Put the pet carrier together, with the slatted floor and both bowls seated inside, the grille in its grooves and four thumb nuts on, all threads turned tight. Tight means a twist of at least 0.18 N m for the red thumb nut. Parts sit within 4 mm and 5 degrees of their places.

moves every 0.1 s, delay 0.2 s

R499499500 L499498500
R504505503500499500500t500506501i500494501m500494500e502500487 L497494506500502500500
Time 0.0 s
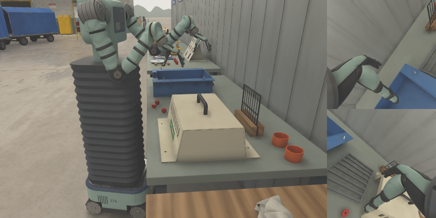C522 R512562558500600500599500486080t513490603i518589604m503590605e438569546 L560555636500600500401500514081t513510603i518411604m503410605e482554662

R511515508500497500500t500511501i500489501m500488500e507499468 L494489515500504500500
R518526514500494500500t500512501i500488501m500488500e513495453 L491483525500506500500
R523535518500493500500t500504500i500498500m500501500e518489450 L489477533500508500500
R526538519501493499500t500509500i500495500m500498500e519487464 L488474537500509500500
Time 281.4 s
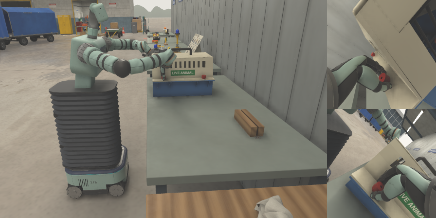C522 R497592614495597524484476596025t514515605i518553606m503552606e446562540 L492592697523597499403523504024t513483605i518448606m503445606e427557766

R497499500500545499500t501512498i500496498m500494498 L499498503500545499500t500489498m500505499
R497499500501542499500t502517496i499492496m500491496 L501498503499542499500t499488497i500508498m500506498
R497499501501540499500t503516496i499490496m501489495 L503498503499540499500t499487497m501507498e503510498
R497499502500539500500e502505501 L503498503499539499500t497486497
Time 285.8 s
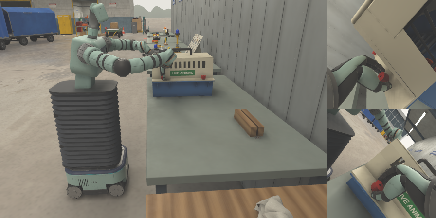C522 R497592614496597523480476595031t513516604i518561606m503560605e446561541 L491592696523597499403523501032t513483605i518439605m504437606e428558765

R497499501i500494500m500495500 L501500505i500505500
R497499501499501500500i500494500m500495500 L501500505t499495500i500499500
Rt500501500i500494500m500495500 L500499503500501499500t499500500i500502500
R498499500500502500500i500493500m500495500 L500499502500502499500t499494499i499506499m500502500
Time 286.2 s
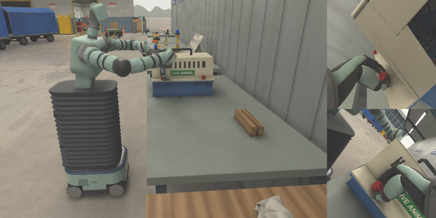C522 R496592614496597523480477595027t513516604i518556606m503556605e446561540 L492592697523597500403523501025t513478605i518441606m504439605e427558766

R499499500500509500500i499498499m500495500 L500500503501509500500t500488496i499510497m500504499
R498499500499527500500t501503500i499496499m500499500 L500500503501528501500t500484495i499511497m500504499
R498499500499542500500t501510499i499493498m500498499 L499500503501544501500
R497499501500544500500t502515497i499489496m500496497 L499499504500546500500i500511497m500503499
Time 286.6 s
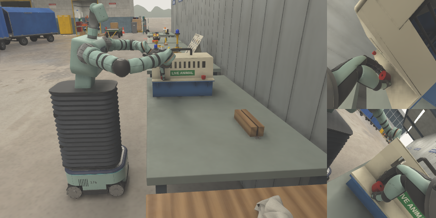C522 R496592614497597523484477596023t512515605i518552606m503551606e445560539 L492592698524597499403524504024t514478605i518442606m504440605e426558767

R497499501501541499500t502517496i499487495m500494497 L501499504499544499500i500513497
R497499501501540499500t503516496 L503499504499542499500t500488497m500505499e504511497
R497499502501539500500 L503499503500541499500e514526489
R497499503500541500500t504514497m501492497e508513506 L502499502500543500500
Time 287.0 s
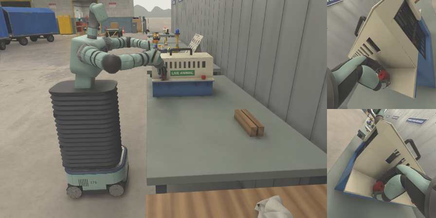C522 R496592614511598519546478586021t511518604i518551606m503552605e435552529 L492593698516598485428522566022t514475604i518441606m504440605e418552773

R498498503500546499500 L502499502499548500500
R499497502501544498500 L501499501499546499500
R498497501501525498500 L500499500499527499500
R498497501500508499500
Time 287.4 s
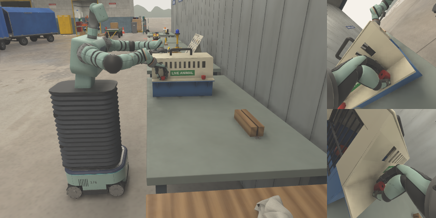C522 R496592615520598508588479542020t511520604i518551606m503554606e438555532 L493592699503597478484522596021t514475604i519441606m503441605e427562766

hold
hold
R499498500m501490495
Lt498488496
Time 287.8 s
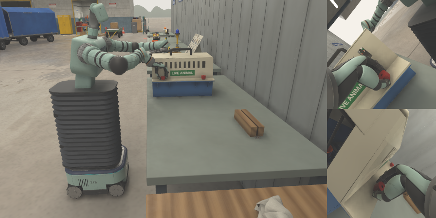C522 R496592615523597504595477521020t511520604i518551606m503554606e443557536 L493592698499597477507523597021t514475604i519442606m503441605e432563761

R498498500
hold
Rt502510498i500491497m500493497 Lt500490498i499509498m500503499
Rt501503499i500497499m500497499 Lt500497499i500503499m500501499
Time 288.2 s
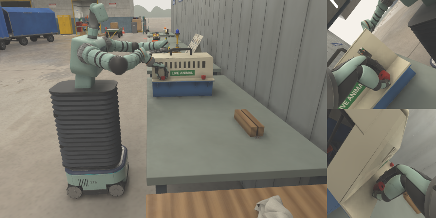C522 R497592615523597504595477521020t511519604i518551606m503553606e443557536 L493592698499597477507523597022t513476604i519442606m503441605e432562761

R497497501500498499500t500499500i500501500m500501500 L499499501500498500500t500501500i500499500m500499500
R497497501500493499500t500499500i499501500 L499499500500494500500t500501500i500499500m500499500
R497498500500487500500t500498500i499502500m500501500 L498499500500487500500t500502500i500498500m500498500
R498499499500474501500t500497500i500502500m500502500 L498499500500472500500t500502500i500498500m500497500
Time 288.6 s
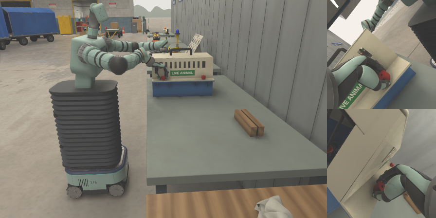C522 R496592615523597504595477522022t511518604i518552606m503555606e442557536 L493592698499597477506523597024t513477604i519441606m503440605e432563761

R498499498500461501500t500495500i500506499m501506499 L497499500500458500500t500503500i500497500m500498500
R498498498501456501500t501498501i500508500m501506499 L497498500500455499500t500502500m500501500
R501498497501457500500 L497498499499456499500t500502500
R503498497501460500500t501501500i500503500m500501500 L497498497499457499500t500502500i499500500
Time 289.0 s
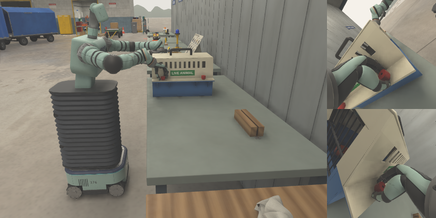C522 R496593615518598512580479556028t511516604i518555606m503558606e436553529 L493593699507598479467522592029t513479604i519438606m503438605e423560769

R503498499501460500500t501502500 L497499497499458500500i499501500e501504499
R501498500501458500500 L499498498499457499500
R500498500501456500500 L501498499499453499500
R500497501501464500500t500501500 L501497499499462499500
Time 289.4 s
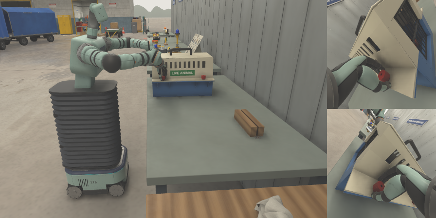C522 R496592614508598520539479590034t512515605i518561606m504562605e437554531 L492593698518598487422522558030t513481604i519437606m503439605e418555773

R499498501501482500500 L500496500500481498500
Rt500501500 Lt500501500i500501499
Rm500502500 L498498501
Rt500502500
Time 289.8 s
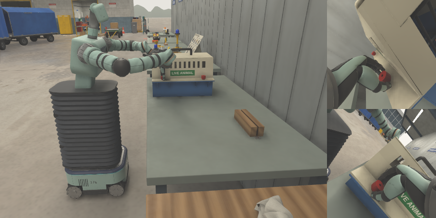C522 R497592614496597524485476596032t513516605i518561605m503560605e446560539 L493592698524597499403524505031t513482604i518438606m503439605e426560767

hold
Ri500497500m500498500 Lt500498500i500502500m500502500
Rt500501500i500495500m500496500 Lt500496500i500504500m500504500
Ri500495500m500495500 L499499500t500496500m500504500
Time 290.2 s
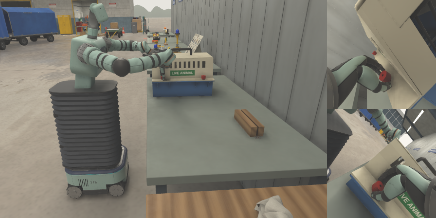C522 R496592614496597524484476596032t513516605i518561605m504560605e445560539 L493592698524597499403524504031t512482604i518439605m503439605e426560767

R499499500499501500500i500495500m500495500 Lt500501500i500504500m500504500
R499499500i500495500m500495500 L499498500500501500500i500499500m500505500
R499499500500502500500i500494500m500495500 L499498500500502500500
R498498500500506500500i500494500m500495500 L499499500500506500500t500497500i499501500m501500500
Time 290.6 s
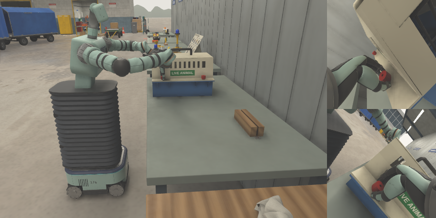C522 R496592614496597523485477596027t513516605i518556605m504555605e446560539 L493592698524597499403524504025t512481604i518442605m503444605e426560767

R498499500500523500500t500503500i500498500m500499500 L499500501500522501500t501492499i499505499m500501499
R498500500499541499500t501509498i500495498m500499499 L498500502501539501500
R497499500499545499500t502515497i499492497m500498498 L498498502500543500500i500504499m500502499
R497498501501542499500t502517496i499489496m500495498 L499498502499540500500t500494499i500506499m500504499
